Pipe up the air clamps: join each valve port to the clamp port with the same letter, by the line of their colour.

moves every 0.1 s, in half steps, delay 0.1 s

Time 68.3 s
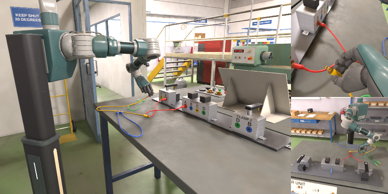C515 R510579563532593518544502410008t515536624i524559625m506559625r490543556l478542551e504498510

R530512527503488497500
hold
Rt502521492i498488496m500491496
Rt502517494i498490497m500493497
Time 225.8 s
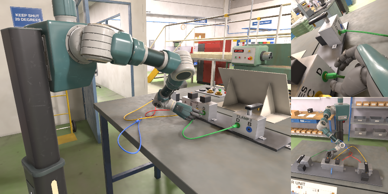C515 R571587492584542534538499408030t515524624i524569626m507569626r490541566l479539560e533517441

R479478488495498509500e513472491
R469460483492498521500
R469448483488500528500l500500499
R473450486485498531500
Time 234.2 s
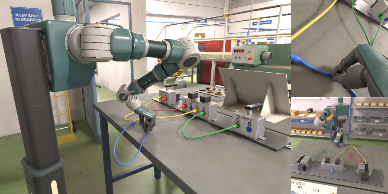C515 R502598467500600502599500514000t515538625i523544623m506550625r490543556l478542551e538504437

R549502481e528508423
R552502484501502498500e524508422
R552502484501504498500e520500431
R548500486e513500439
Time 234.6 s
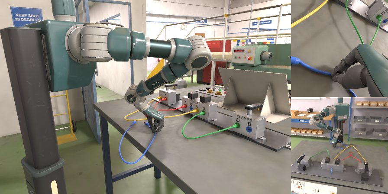C515 R514598462500600502599500515000t515538625i523544623m506550625r490543556l478542551e545504419

R541500489e510504443
R525500493500502500500e505506460
hold
hold
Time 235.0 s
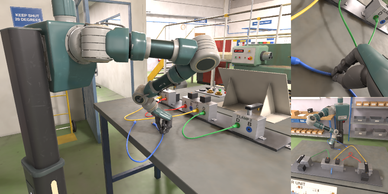C515 R520598460500600502599500513000t515539625i523544623m506550625r490543556l478542551e546504412

hold
hold
Rt506541477i495487492m498482488l500500501
R498496499t503523489i499500499m499494494r500500503l500500502
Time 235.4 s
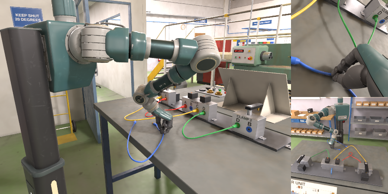C515 R521598460500600502599500513000t515539625i523544623m506550625r490543556l478542551e546505412

R498494499t501499498i501514502m500510499r500496505l501497505
R498488499t501488499i501521502m500516500r500497508l501497507
R496474501502500499500t500481502i501518501m500516502
R494462507504496499500t500487501i500511500m500509501r500500504l500500504
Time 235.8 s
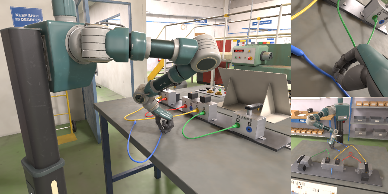C515 R521597460500600502599500513003t515539623i524556625m506558624r490540561l479539556e546504411

R489464524510486501500l500500502
R482474543516478502500t500499500i500501500r500500501
R478482554518472503500
R478486556517472505500e501502490
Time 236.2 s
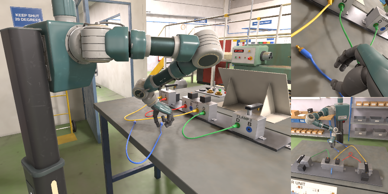C515 R519591465499600508598500521026t515526624i524567625m506567625r490540565l478539560e547500409

R482488549515474504500e502510478
R488492536512480503500e502510480
R493494519508490502500
hold
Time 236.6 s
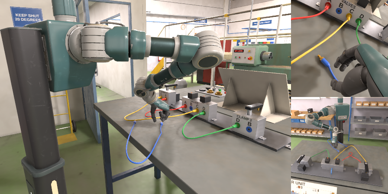C515 R516589476493598518592500539026t515526624i524567625m506567625r490540566l479539560e547502407

R496500501
hold
R498500501
R502504509494510498500
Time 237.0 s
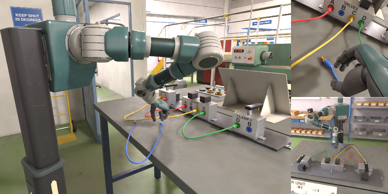C515 R515589476492598519592500539026t515526624i524567625m506567625r490540566l479539560e547502407

R506508516490522497500
R507512525488528497500
R507512525487530496500
R508514523487530496500
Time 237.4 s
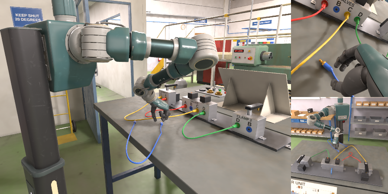C515 R517591480496599513597500525026t515526624i524567625m506567625r490540566l479539560e546503415

R508514523486530498500
R508520523488528499500
R506528523490524499500t500502500i500497500m500498500
R503534518492514500500t500505500i500495500m500495500
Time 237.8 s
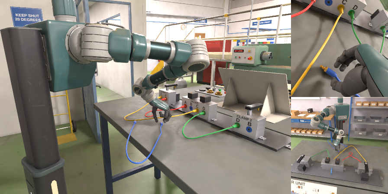C515 R520594484500600505600500505026t515527624i524567625m506567625r490540566l479539560e543507426

R501534511496506499500i500495500
R499522504t500504500i500495500m500495500
Rt500503500i500495500m500496500
R496508499499500502500t500504500i500495500m500496501
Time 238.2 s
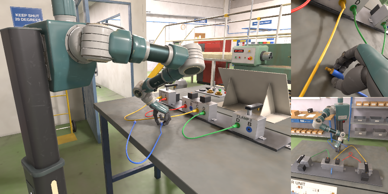C515 R521599486501600502600499500014t515531624i524560626m506560625r490540566l479539560e540511431

Rt500504500i500494500m500496501
R494506500t500499500i500494500m500498501
Rt501510497i499496498m500497498l500500499
Rt502521492i498493496m500493496r500500497l501500497
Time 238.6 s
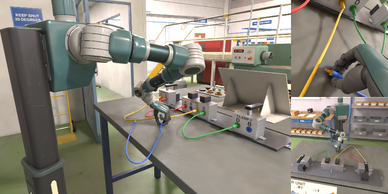C515 R521599486501600502600499500011t515531625i525557626m506558625r490540566l478539560e540510431

Rt504529488i497489494m499490494
Rt503526490r500500497l501501497
Ri497487495m499489495r500500497l501500497
R495500495l500500498
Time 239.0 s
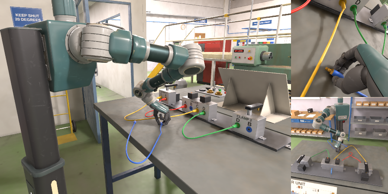C515 R521599487500600502600500500008t515535624i524558625m505558624r490540562l479540556e540511431

R499476487504500501500r500500497l500500498
R510448480508504500500
R529430473515514500500i498486495r500501497l500501498
R544432463518526501500
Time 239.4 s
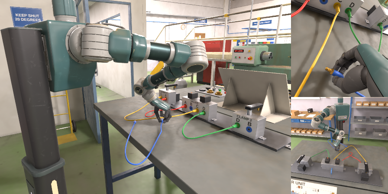C515 R522592484500600506600500498008t515535624i523558625m505558625r490540559l479540554e542508427

R554440457520532502500
R557448454518534501500r500501499l500501498
R563458447516536501500
R567468438516538501500e508478405
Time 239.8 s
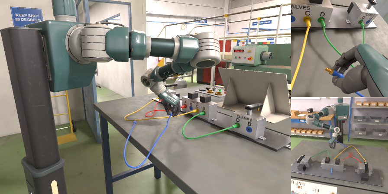C515 R534581475502598520597503475008t515535624i524558625m505558625r490541557l478541552e547502411

R575478428515538500500r499501499
R579486420513538499500
R582492417513538499500
R584496418513536499500
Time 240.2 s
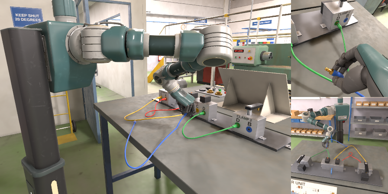C515 R550577460509595529587507450008t515535624i524558625m505558625r490542556l478541551e547499391

R585500420511536499500
R586502423511536497500
R591506430511536499500e481494443
R595508438509534498500e487492465
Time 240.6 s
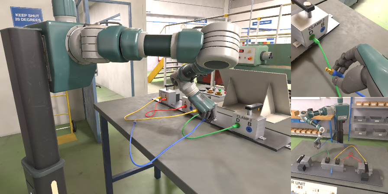C515 R570577442518592534569512429008t515535624i524558625m505558625r490542556l478541551e542498370

R600514449508534500500
R599524458508530500500
R593532472510524503500
R582540484511518505500
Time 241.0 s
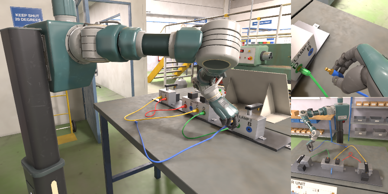C515 R591582433525590535552518416008t515535624i524558625m505558625r490542556l478541551e542499369

R560542500510512507500
R540538507509506507500
R518522509
R504506501502500501500
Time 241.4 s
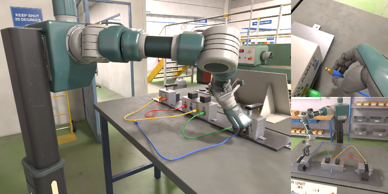C515 R601589433523589539546525415008t515535624i524558625m505558625r490542556l478541551e543501373

hold
hold
hold
hold
R512504510
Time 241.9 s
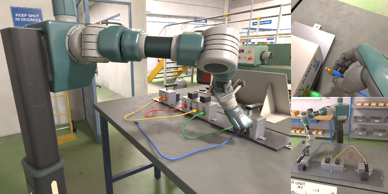C515 R601590433523589539546525415008t515535624i524558625m505558625r490542556l478541551e543501374

R524508517
R524506517
R516502511
R505498504
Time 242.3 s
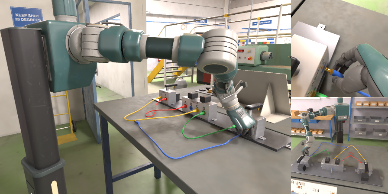C515 R606591436523589539546525415008t515535624i524558625m505558625r490542556l478541551e544502378

R499496502
hold
hold
R504494501494496513500
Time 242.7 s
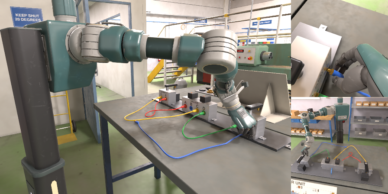C515 R607591436523589539546525415008t514535624i524558625m505558625r490542556l478541551e545502379

R508490502487490525500
R512488503482488532500
R511488505482490532500
R510488507484492529500t505524490m500487493r500501500
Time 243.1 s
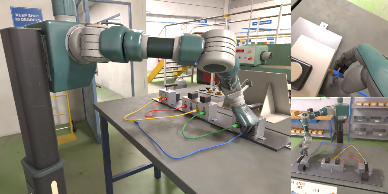C515 R607590436508594533547526415008t513535624i524557625m505558625r490542556l478541551e546502383

R510490509487494523500
R508494509492498514500
R504496507t504519493i498490496m499491495
Rt502506498i499497499m500497499
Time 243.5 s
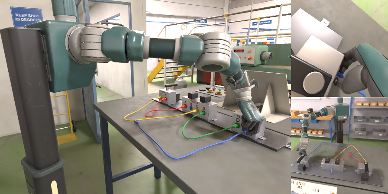C515 R609589436490597524545526415008t513535624i524557625m506558625r490543556l478541551e547503393

Rt501499500i500501500m500501500
Rt501499500i500501500
Rt501498500i500502500m500501500
Rt501498500i500502500m500502500
